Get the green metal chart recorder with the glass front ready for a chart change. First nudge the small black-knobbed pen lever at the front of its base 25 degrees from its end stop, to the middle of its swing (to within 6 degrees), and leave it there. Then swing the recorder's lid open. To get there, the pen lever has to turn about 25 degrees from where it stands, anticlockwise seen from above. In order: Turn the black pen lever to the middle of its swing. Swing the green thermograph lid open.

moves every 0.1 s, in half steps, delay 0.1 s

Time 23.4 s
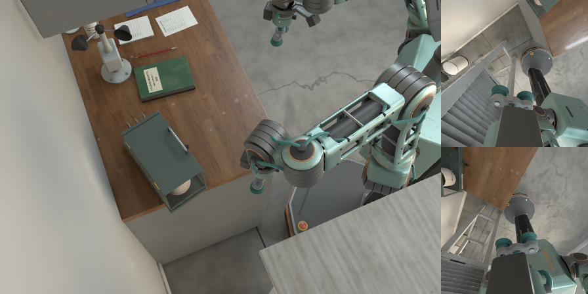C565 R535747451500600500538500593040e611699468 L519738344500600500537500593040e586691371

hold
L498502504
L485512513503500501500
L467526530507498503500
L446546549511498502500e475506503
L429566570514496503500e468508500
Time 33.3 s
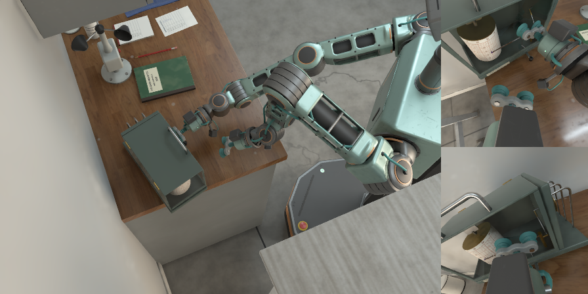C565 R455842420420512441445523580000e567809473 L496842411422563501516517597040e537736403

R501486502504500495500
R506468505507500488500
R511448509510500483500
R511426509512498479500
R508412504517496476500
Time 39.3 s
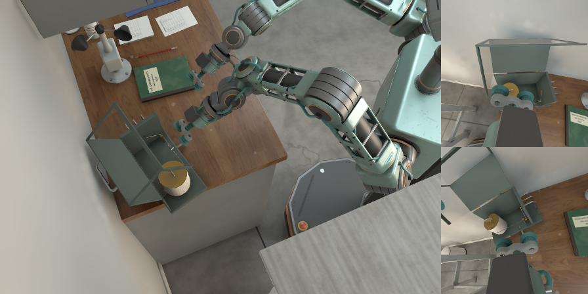C565 R474798444432555451454519587040e573753512 L470779393426558466463508593040e555705378

L544498528
L525498515
hold
hold
hold
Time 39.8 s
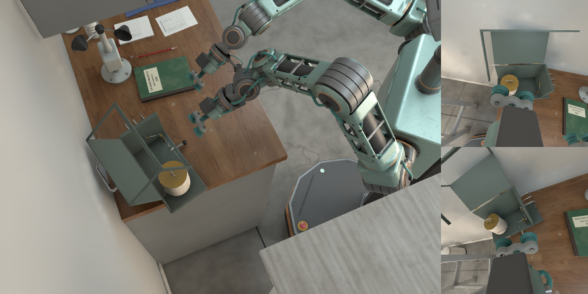C565 R474798444432555451454519587040e573753512 L478779398426558465463508593040e561702382

hold
hold
hold
hold
hold
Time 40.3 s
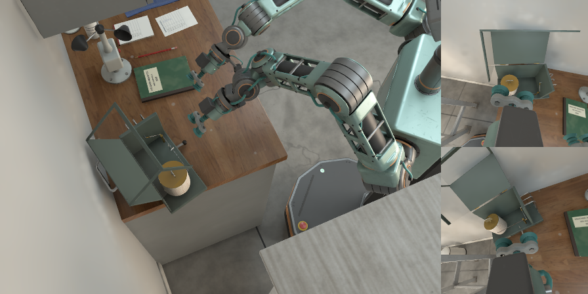C565 R474798444432555451454519587040e573753512 L477779398426558465463508593040e561702382

hold
hold
hold
hold
hold
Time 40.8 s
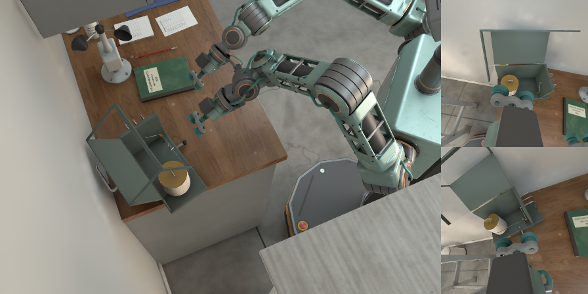C565 R474798444432555451454519587040e573753512 L477779398426558465463508593040e561702382

hold
hold
hold
hold
hold
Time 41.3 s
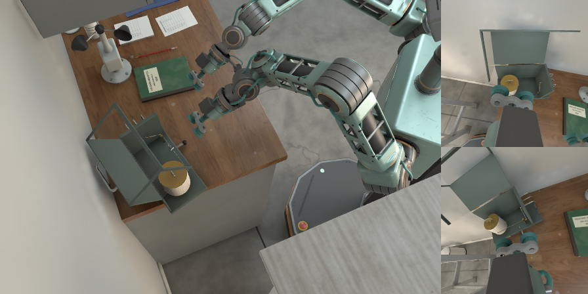C565 R474798444432555451454519587040e573753512 L477779398426558465463508593040e561702382

done
